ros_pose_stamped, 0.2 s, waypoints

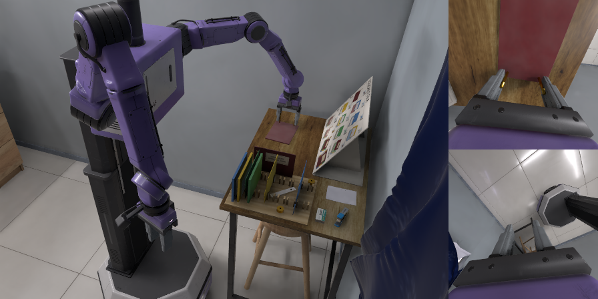R 297 -380 201, 0 0 -100, -94 35 0, 40. L 449 579 30, 0 0 -100, -100 8 0, 75. Base. Camera 659 -935 992, -26 75 -61, 94 33 1
right_pose: {position: {x: 0.2973, y: -0.3796, z: 0.2011}, orientation: {x: 0.570, y: -0.822, z: -0.001, w: 0.002}}
right_gripper: {position: 0.0400}
left_pose: {position: {x: 0.4494, y: 0.5795, z: 0.0296}, orientation: {x: -0.679, y: 0.734, z: 0.000, w: 0.002}}
left_gripper: {position: 0.0753}
base: {forward: 0.0000, left: 0.0000, turn_left: 0.000}

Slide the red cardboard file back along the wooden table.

right_pose: {position: {x: 0.2973, y: -0.3797, z: 0.2011}, orientation: {x: 0.570, y: -0.822, z: -0.001, w: 0.002}}
left_pose: {position: {x: 0.4547, y: 0.5734, z: 0.0334}, orientation: {x: -0.643, y: 0.766, z: 0.000, w: 0.002}}
left_gripper: {position: 0.0653}
